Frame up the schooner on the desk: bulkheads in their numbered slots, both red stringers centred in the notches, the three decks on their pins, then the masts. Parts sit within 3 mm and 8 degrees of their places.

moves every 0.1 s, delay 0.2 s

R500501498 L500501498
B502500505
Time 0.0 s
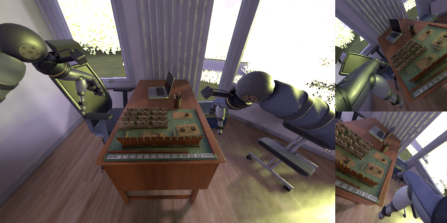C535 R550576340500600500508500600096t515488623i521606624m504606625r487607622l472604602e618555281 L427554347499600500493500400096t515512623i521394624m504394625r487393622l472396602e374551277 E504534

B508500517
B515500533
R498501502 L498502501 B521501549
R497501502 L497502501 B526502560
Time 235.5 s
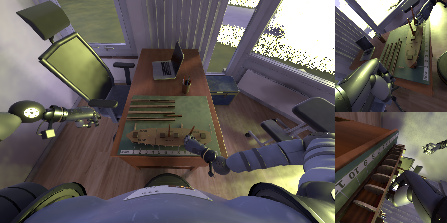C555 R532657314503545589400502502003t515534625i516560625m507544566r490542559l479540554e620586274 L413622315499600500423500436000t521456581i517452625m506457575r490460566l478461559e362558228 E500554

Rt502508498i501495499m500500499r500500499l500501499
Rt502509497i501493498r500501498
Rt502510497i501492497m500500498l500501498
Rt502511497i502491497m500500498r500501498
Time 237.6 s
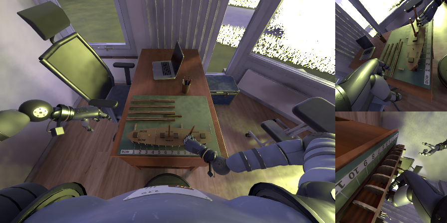C555 R532657314503544590400502502005t515533625i516560624m507544564r490543556l478542551e620586275 L424625320503600496429499430045t515494625i515411625m506457575r490460566l479461559e362553239 E500554

R501502497t500492499i499510501m500499505r500498504l500500503 L554519523495488493500t500488500i500513500
R501498489499501500500t500491500i499512502m500499504r500499504l500499504 L553517524496487493500t500490500i500512500
R503493482496502500500t500493500i499511501m500498505r500500505l501497506 L552518524496487493500t500491500i500512500
R510488483488505501500t500498500i500503500m499500506r500499505l501498503 L553517523496488493500t500491500i500510500
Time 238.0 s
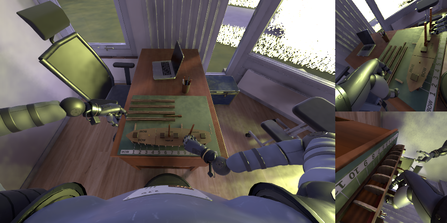C555 R532657312503545589400502502016t515525624i515569625m507543567r490541559l478542553e620586274 L443632329513599490441499420026t515482625i515425625m506457575r490460566l479461559e367552264 E500554

R516485489480508502500t500506500i500494500m499501506r500499506l501498505 L552517523496488493500t500495500i500505500
R520484493476510503500t500506500i500494500r500499504 L552518523497487493500t500496500i500504500
R521484496474510504500t500505500i500494500e519466486 L551518524498487493500t500497499i500504499m500500499e536531539
R524484497474510505500i500496499e518464484 L551518524498487493500t501491498i501510498m500500497r500499498l500500498e539532534
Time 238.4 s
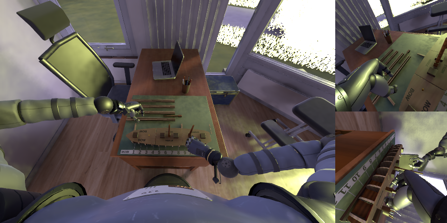C555 R539651307511567574401502513014t515527624i515569626m506544574r490540566l479539559e627577270 L467639339525596486456499410014t515474625i515433626m506457575r490460566l479461559e379561285 E500554

R526483498476511506500t500506498i501492498m500500499r500500498l500501498e516462483 L549517523498487493500t500496499i500503499m500500499r500499500l501500500e540533529
R530483500479511506500t500501500i500497500m500499500r500500499l500501500e513464480 L544516520499488494500t501493499i501505499m500500499r500500498l501500499
R532483503482511506500t501504499i501495499m500500499r500500499l500500499 L538514518499490495500t499503501i499495501m500500502r500500501l500500501
R533483504485511505500t500497501i500502501m500500501r500500501l500500501 L534513516499491495500l500500501
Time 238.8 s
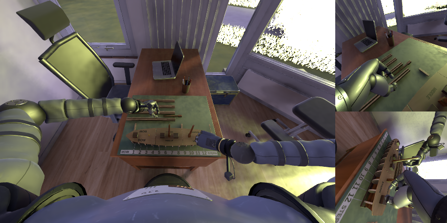C555 R550645306513589544404501527006t515532623i515562625m506544573r490540565l479539559e635561260 L488647349537592488472499404004t516467623i516440624m506457573r490459565l479461559e394575296 E500554

R533483505488511505500t500498501 L532511515500491495500
R532483506490510504500i499503501 L530512514500492495500t500502500
R533482506491510504500 L531512514500492495500
R537481507490511505500 L534514515500491495500e538520507
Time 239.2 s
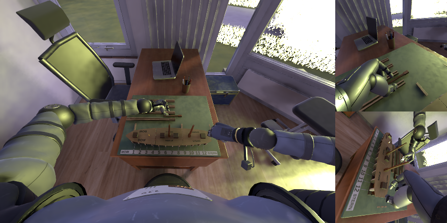C555 R564637308512596525409500542009t515529624i516564625m506543574r490540566l478539560e639553244 L503651356546589491484499401009t515471624i515436625m506457575r490459566l479461560e407585300 E500554

R542479508490512506500 L536516515500491495500
R543478507490511506500 L532521513501492495500
R541478507490511507500 L522530508501494497500
R534481506491510506500e500491500 L511531504500497498500e520514495
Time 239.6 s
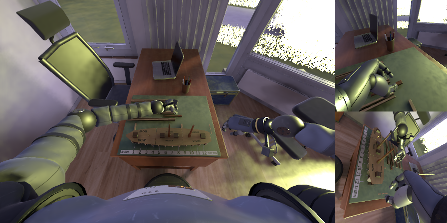C555 R581628311507599509418500557010t515529625i515564626m506543574r490540566l478539560e639557228 L518658363553585497496499400010t515471624i515436625m506457575r490459566l479461560e423595301 E500554

R523487504494507504500 L503524502e518510497
R512494501 L499514500e512505497
R505496501499501501500e501500508 L499506498e508501499
R501500498 Le505500501
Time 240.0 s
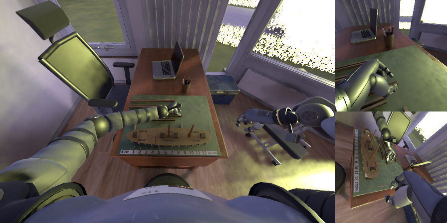C555 R592622313500600500424500565010t515529625i515564626m506543574r490540566l478539560e639554225 L521669364555584498498499400010t515471624i515436625m506457575r490459566l479461560e430601299 E500554

hold
hold
hold
hold
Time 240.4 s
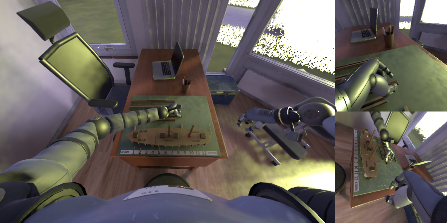C555 R592622313500600499424500565010t515529625i515564626m506543574r490540566l478539560e638555225 L521669364555584498498499400010t515471624i515436625m506457575r490459566l479461560e430601299 E500554

hold
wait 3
L499509498500499500500
L499518498t500496500i500503500
L499520498t500495500i500504500
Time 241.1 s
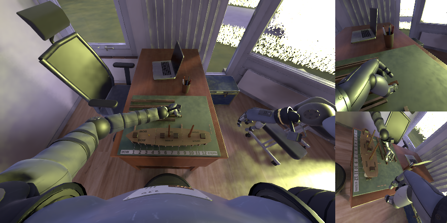C555 R592622313500600499424500565010t515529625i515564626m506543574r490540566l478539560e639555225 L521670365555584499499499400010t515471624i515436625m506457575r490459566l479461560e431602298 E500554

L500515498i500504500
L500508498t500496500i501504500
L500503498t500496500i501504500
Lt500498499i500503499
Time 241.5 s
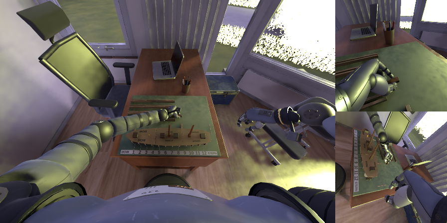C555 R592622313500600499424500565010t515529625i515564626m506543574r490540566l478539560e639555225 L521677364555584499499499400004t515467624i515439625m506457574r490459566l479461560e433605296 E500554

Lt500492497i501509497m500500498r500500498l500500498
Lt501485494i502514494m500500497r500500497
Lt500489496i501510496m500500497l501500497
Lt500491497i501507497m500500497r500500497
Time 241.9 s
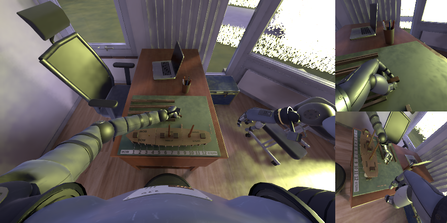C555 R592622313500600499424500565010t515529625i515564626m506543574r490540566l478539560e639555225 L521677365555584499499499400002t516466624i516441625m506457573r490459565l479461559e433605296 E500554

Lt500494499i501505499m500500497r500500497l501499498
Lm500500497l501500498
Lm500500497r500500497l500500498
Lt500493498i501508498m500500497l500500498
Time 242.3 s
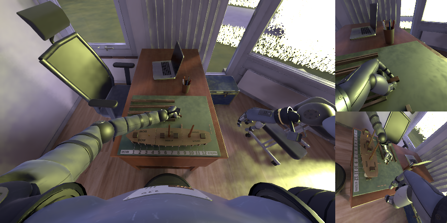C555 R592622313500600499424500565010t515529625i515564626m506543574r490540566l478539560e639555225 L521677365555584499499499400002t516465624i516440625m506456569r490460561l479460555e433605296 E500554

Lt500491497i501510497m500500497r500499497l500500498
L500499498t500489496i502512495m500500497l500499498
L500490498t500487495i502514494m500500497r500499498
L501478498t501488496i502511496l500499499e494488510
L501460498t501493498i501505498m500499498r499499498l500499499e487479514
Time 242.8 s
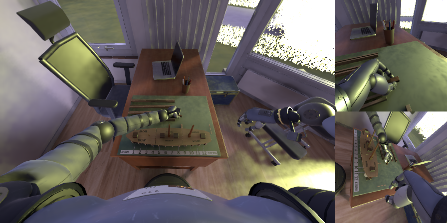C555 R592622313500600499424500565010t515529625i515564626m506543574r490540566l478539560e639555225 L521676364554584499499499400001t515465624i516441625m506456565r490459558l479460552e432604296 E500554

L500445499t501494499i501505499e483473516
L500437499t501493498i501506498r500499499e484469517
L499438497500501502500t501492497i501508497r500499500e487467517
L495444492501506506500t501490497i501510497e487462517
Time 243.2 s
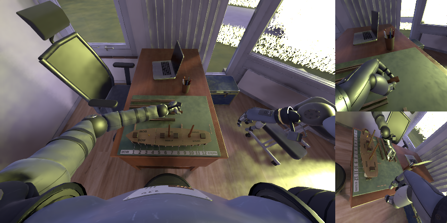C555 R592622313500600499424500565010t515529625i515564626m506543574r490540566l478539560e639555225 L521657365555584499500499400002t515465624i516440625m506455563r490458556l478459551e424594302 E500554

L491454487501512511500t501488496i502512496
L486473483501516515500t501487496i502513496
L484490480502518518500t502486495i503515494
L483499479504518518500
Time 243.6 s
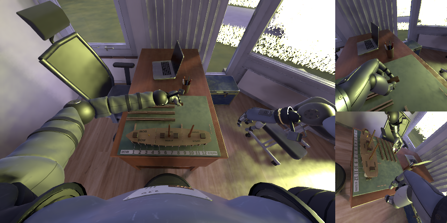C555 R592622313500600499424500565010t515529625i515564626m506543574r490540566l478539560e639555225 L518635361544589495488500401002t515465624i516441625m506455563r490457556l478459551e418579308 E500554

L483500479506518518500t502485495i502515494
L483500478507519518500e496479504
L483500478507519517500t501486496i501513496e495479503
L483500478508518516500t502484495i503514495e495481502
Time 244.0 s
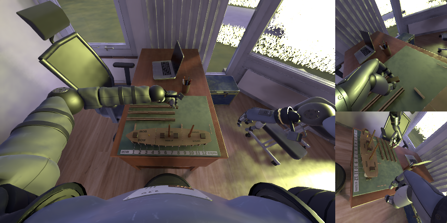C555 R592622313500600499424500565010t515529625i515564626m506543574r490540566l478539560e639555225 L509634352517598494462501407001t515465624i516442625m506455563r490457556l478459551e414569309 E500554

L483501477510518516500e494487500
L482501477511519515500t502485495i503516494e494489499
L482501477512519514500
L482501476513518514500
